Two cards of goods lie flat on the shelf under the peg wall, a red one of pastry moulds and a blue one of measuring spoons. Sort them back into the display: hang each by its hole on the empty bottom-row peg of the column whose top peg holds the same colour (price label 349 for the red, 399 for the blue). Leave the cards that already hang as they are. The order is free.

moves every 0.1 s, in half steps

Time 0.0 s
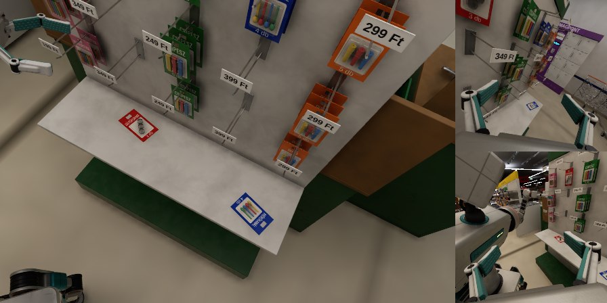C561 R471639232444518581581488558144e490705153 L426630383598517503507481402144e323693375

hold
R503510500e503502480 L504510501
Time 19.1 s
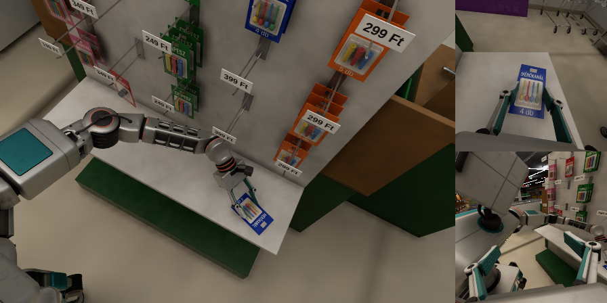C561 R471658232444518581581489558144e499716133 L551755342552569450431500428059e434695374

Le510452499
Le510452496
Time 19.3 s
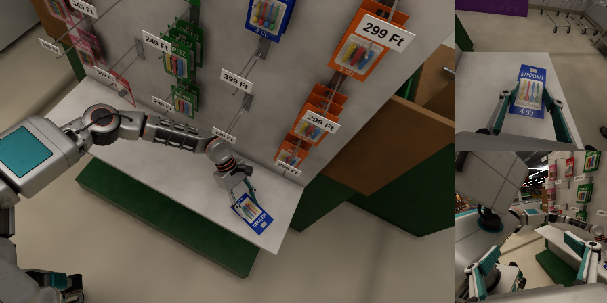C561 R471658232444518581581489558144e499716133 L551755342552569450431500428059e435691374

Le511452495
Le511452492
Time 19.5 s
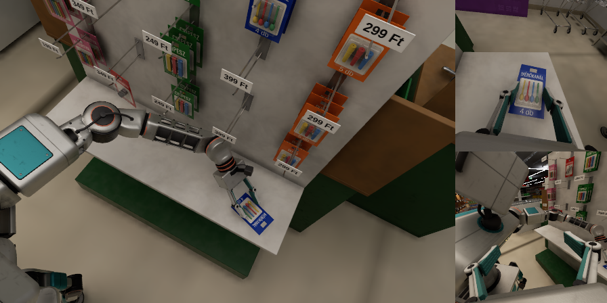C561 R471658232444518581581489558144e499716133 L551755342552569450431500428059e436687374

Le513454490
Le517456486
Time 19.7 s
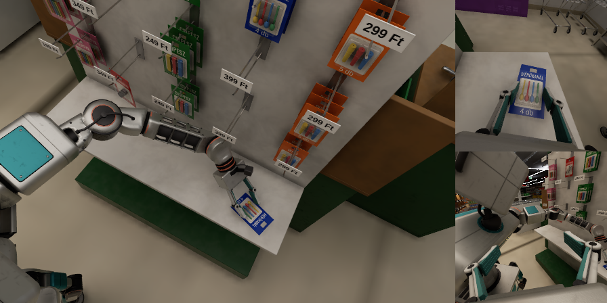C561 R471658232444518581581489558144e499716133 L551755342552569450431500428059e437683373

Le516458485
L499496499e513460485
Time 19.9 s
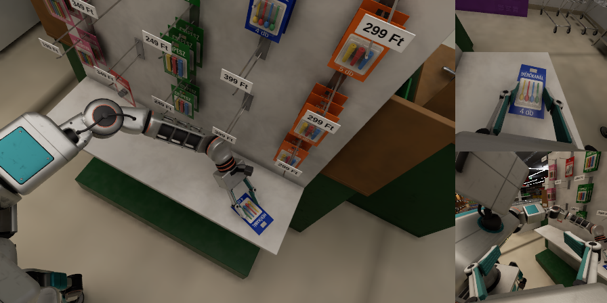C561 R471658232444518581581489558144e499716133 L551755341552569449431499428060e439680372

L499488487e506466492
L502468473501498496500
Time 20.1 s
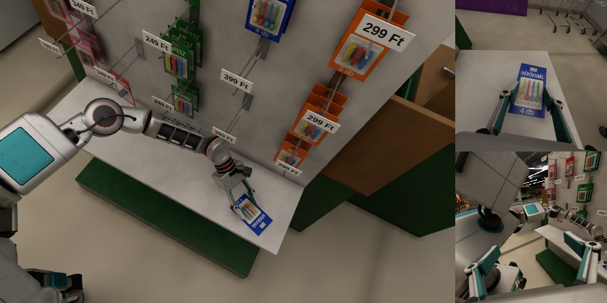C561 R471658232444518581581489558144e499717133 L550756341552569449431499428060e439678371

R501500499 L501500501500500500500
L504500504
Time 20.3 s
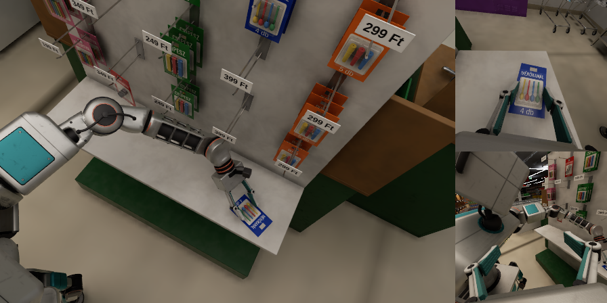C561 R472659232444518581581489558144e499717133 L550756340552569449430499428060e439678372

hold
L506500509
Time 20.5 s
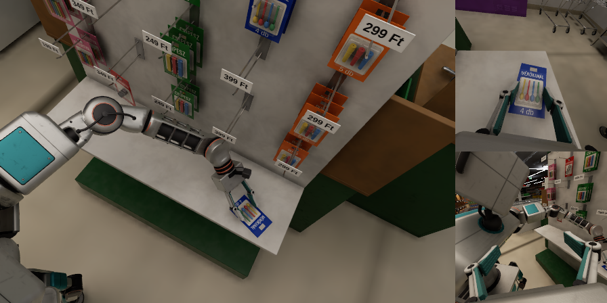C561 R472659233444518581581489558144e499717133 L550756340552569449430499428060e438677372

hold
L499496499500500500500
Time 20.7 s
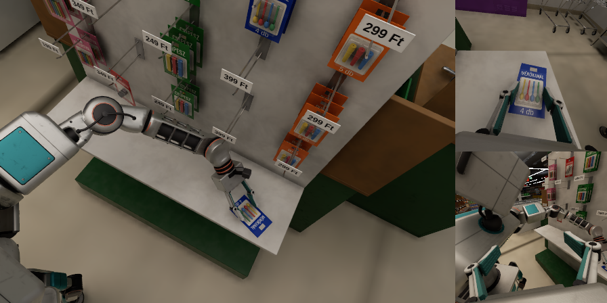C561 R471658233445518581581488558144e500716134 L550756340552569449430500428060e438677372

hold
hold
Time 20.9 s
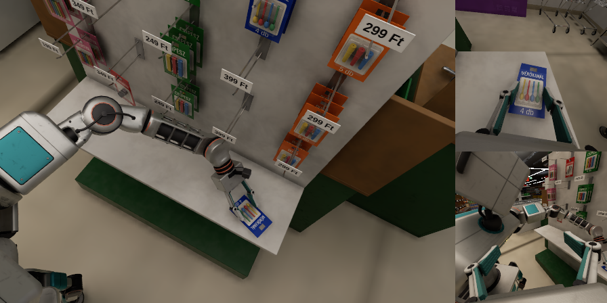C561 R471658232444518581581488558144e499716134 L550755339552569449430500428060e438677372

L499502501
Le494516508
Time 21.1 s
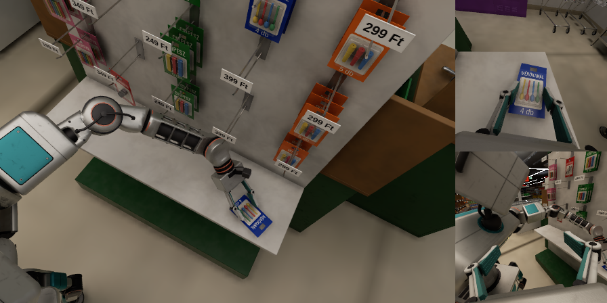C561 R471658232444518581581489558144e499716133 L550755340552569449430500428060e438677372

Le490530513
Le486538517
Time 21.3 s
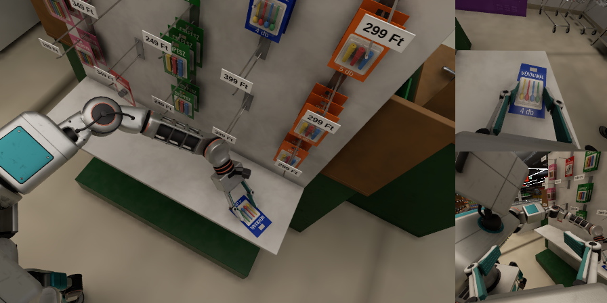C561 R471659232444518581581489558144e499717133 L550756339552569449430499428060e438679373

Le486538514
Le484540512
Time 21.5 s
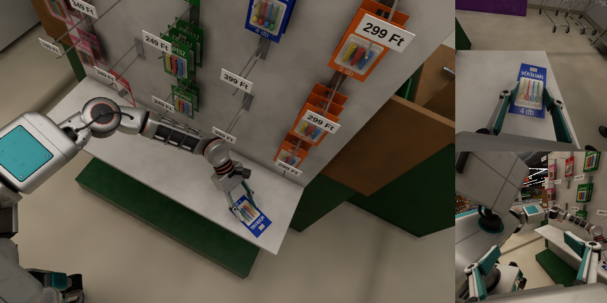C561 R471658232444518581581489558144e499717133 L550756339552569449430499428060e436682374

Le486542511
Le486544508
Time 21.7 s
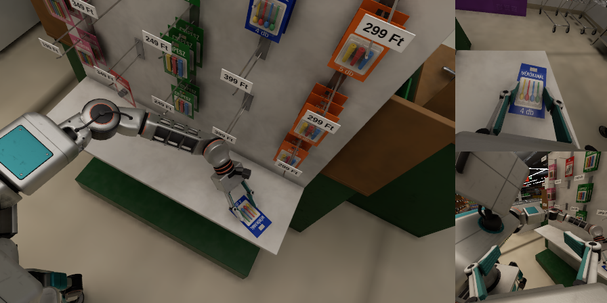C561 R471658232444518581581489558144e499717133 L550756339552569449430499428059e435686375

Le487544507
Le490538504
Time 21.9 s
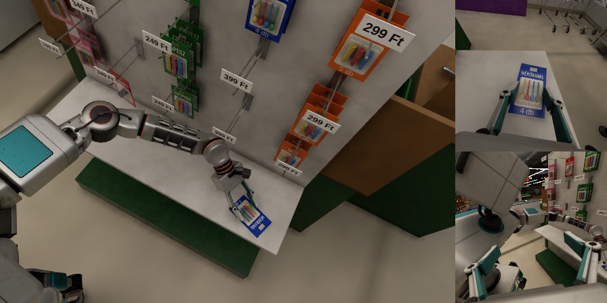C561 R471658232444518581581489558144e499717133 L550756339552569449430499428059e434689375

hold
hold
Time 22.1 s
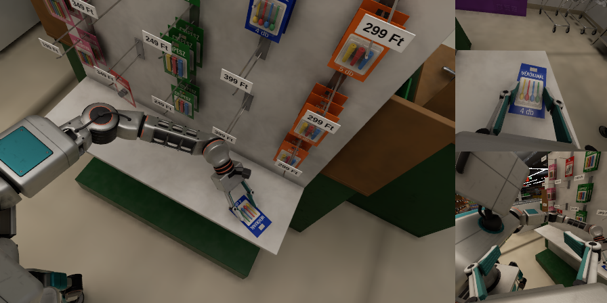C561 R471658232444518581581489558144e499717133 L550756340552569449430499428059e434692376

hold
hold
L497482483
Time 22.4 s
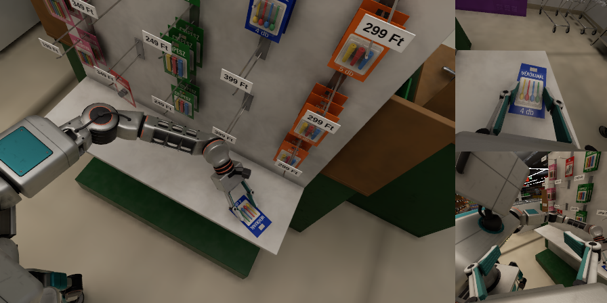C561 R471658232444518581581489558144e499717134 L550756340552569449430499428059e433693376

L492466463499496499500
L486448436499492496500
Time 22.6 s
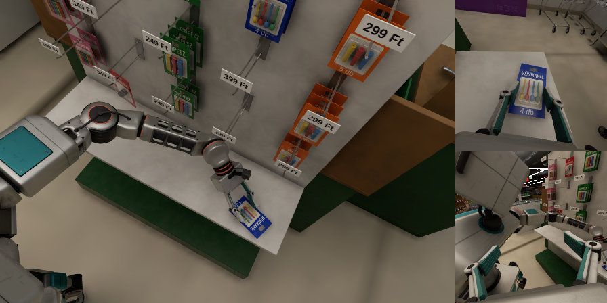C561 R471658233444518581581489558144e499717134 L549754337552569449431499428059e433691376

L480444416496486496500
L478444402494486494500
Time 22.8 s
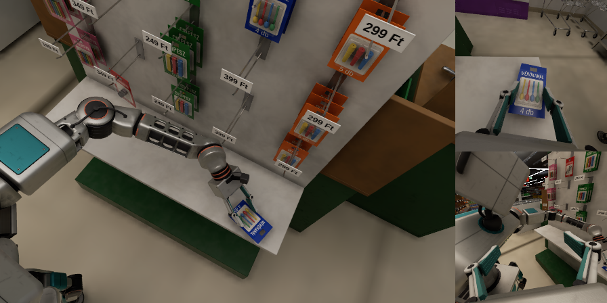C561 R471658232444518581581489558144e499717134 L548749331555568451433500425059e431688378

L476448398494486494500
L476456406496490496500
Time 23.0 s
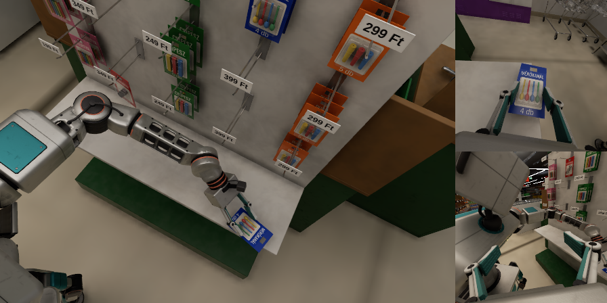C561 R471658232444518581581489558144e499717134 L546745323558566452437500423059e430683379

L480464422496492499500
L487478452
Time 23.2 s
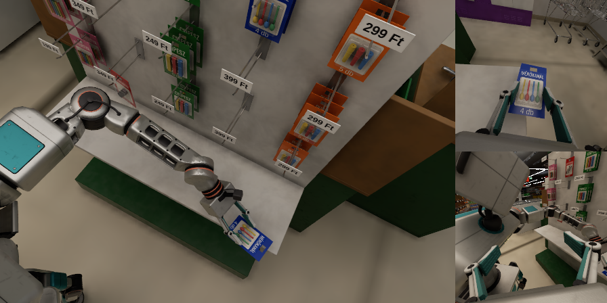C561 R471658232444518581581489558144e499717134 L544742315560565454439500421059e430679379

L493490476
hold
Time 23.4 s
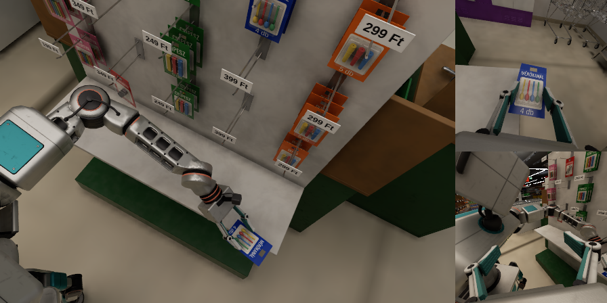C561 R471658232444518581581489558144e499717134 L543741313560565454440499420059e430677379

hold
hold
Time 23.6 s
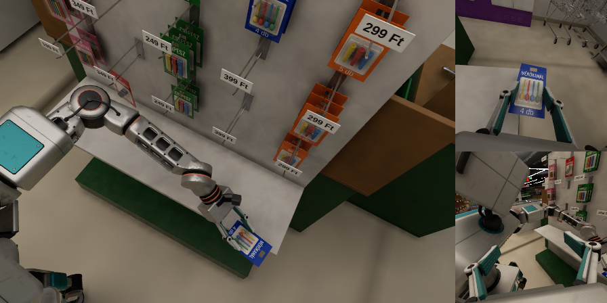C561 R471658232444518581581489558144e499717134 L543741312560565453439499420059e430677379

L500498500
L508492500
L521482502500500497500
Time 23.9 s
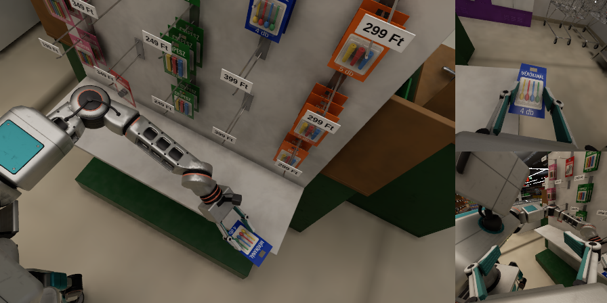C561 R471658232444518581581489558144e500717134 L544740312560565453439499420059e431677379

L530470502493500487500
L530462505482498470500
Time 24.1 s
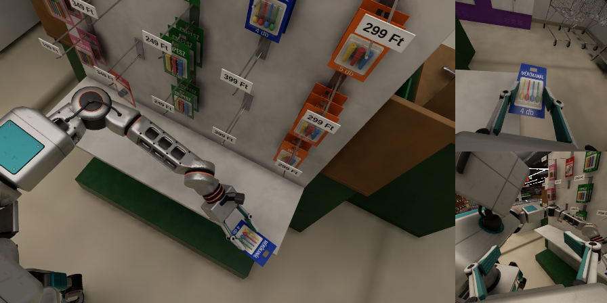C561 R471658232444518581581489558144e500717134 L546738312561563453439500421059e431678378

L524462510474496456500
L515466513468492447500
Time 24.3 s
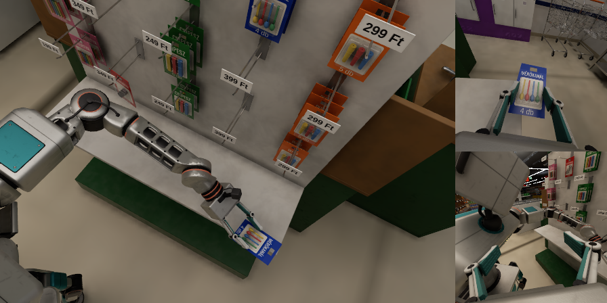C561 R471658232444518581581489558144e499717133 L549734313570549449440501420059e429683380

L510468516467486443500
L500468517469478441500
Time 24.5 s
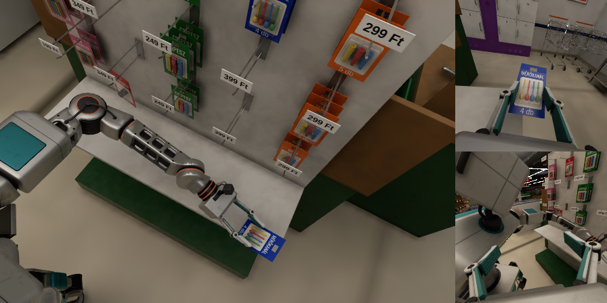C561 R471658232445518581581489558144e499717133 L550732314579532448444503417059e424691382

L494468520473470443500e473526512
L487466521476464446500e483520505
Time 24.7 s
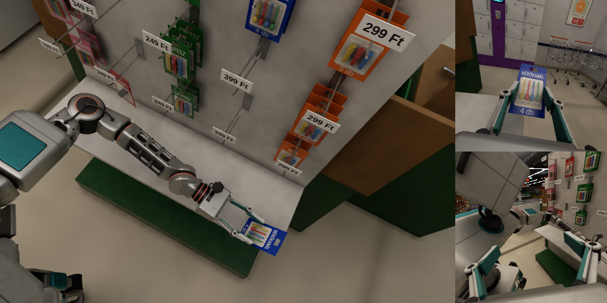C561 R471658232444518581581489558144e500717134 L549730315585519451449505414059e421694384

L483470528481456452500
L478476535485450456500
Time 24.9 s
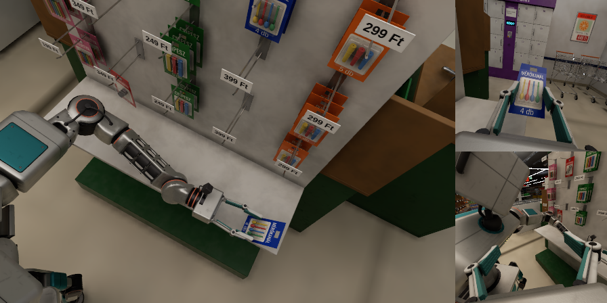C561 R471658233444518581581489558144e499717134 L548726318593500464464506407059e420696384

L474476533489446460500
L468476533495444463500
